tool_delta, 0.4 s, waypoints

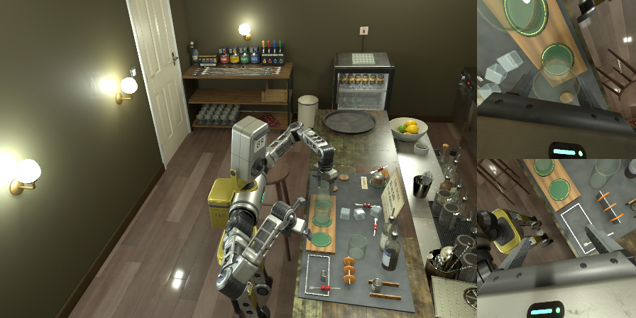R 136 1026 1062, 27 87 42, 84 0 -54, 110. L 327 1131 1458, 0 100 0, -54 0 84, 73. Base. Camera 1249, -4 54 84, 100 8 0

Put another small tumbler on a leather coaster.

R500500500500500500500 L504500500500501499494 B500500500
